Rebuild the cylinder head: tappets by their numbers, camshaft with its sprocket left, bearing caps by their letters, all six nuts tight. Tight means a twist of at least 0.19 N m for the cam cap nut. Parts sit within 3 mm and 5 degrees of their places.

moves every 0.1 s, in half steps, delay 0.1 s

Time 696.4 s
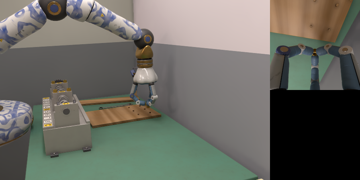C513 R508574499501600500600500509008t500487632i510506631m490506632e439482475

R445458446499434502500
R444458444499432502500
R444460444499434502500
R444460444499434502500
R446460444499434502500
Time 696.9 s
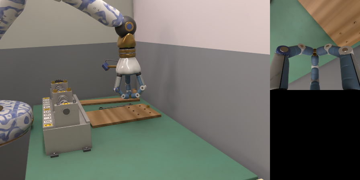C513 R492563484501600500576500565008t500487632i510506631m490506632e425465461

R444464442499434502500
R443466441499434502500
R443468441499434502500e443470458
R443472441499434504500i496496497
R441478439499434502500
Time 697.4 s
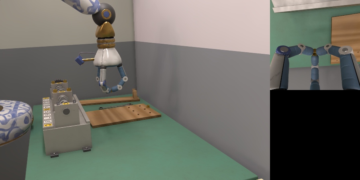C513 R476554469500600500522500597008t500487632i510506631m490506632e409454450

R441482440499434502500
R439486438499434502500
R439490440499434502500
R438494437499434502500
R438498437499438502500
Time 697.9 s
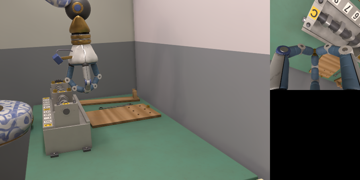C513 R459550453500600500460500592008t500487632i511505631m490506632e391447446

R441502440499450502500
R444504444499464502500
R456506457499482502500
R472506471
R486504486500498500500t500503499i496498498m504497497
